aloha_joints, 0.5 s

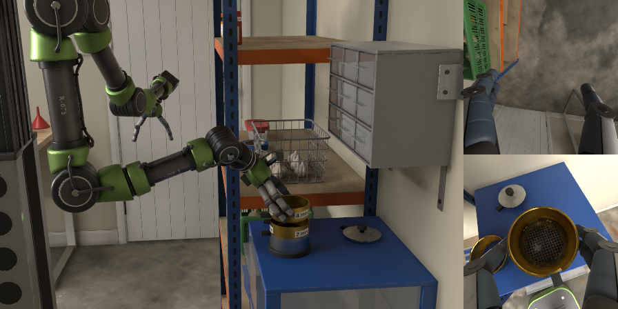R joints -7 -6 112 24 -56 98, 582 -162 118, 62 -23 -75, -35 -94 0, 93, tips 0 -53 145, 12 57 147, -12 57 147. L joints 64 32 69 -40 -114 -77, 260 739 106, 0 0 -100, -100 0 0, 126, tips 0 75 145, 12 -74 147, -12 -74 147. Torso joints 742. Base. Camera 253 -1324 578, 15 95 -26, 99 -16 -2
[1.122, 0.557, 1.196, -0.690, -1.997, -1.338, 1.00, 0.000, 0.075, 0.145, 0.012, -0.074, 0.147, -0.012, -0.074, 0.147, -0.124, -0.098, 1.951, 0.421, -0.979, 1.711, 0.74, 0.000, -0.053, 0.145, 0.012, 0.057, 0.147, -0.012, 0.057, 0.147, 0.742, 0.000, 0.000, 0.000]

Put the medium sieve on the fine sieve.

[1.122, 0.557, 1.196, -0.689, -1.997, -1.338, 1.00, 0.000, 0.075, 0.145, 0.012, -0.074, 0.147, -0.012, -0.074, 0.147, -0.127, -0.091, 1.922, 0.417, -0.966, 1.720, 0.62, 0.000, -0.041, 0.145, 0.012, 0.046, 0.148, -0.012, 0.046, 0.148, 0.742, 0.000, 0.000, 0.001]
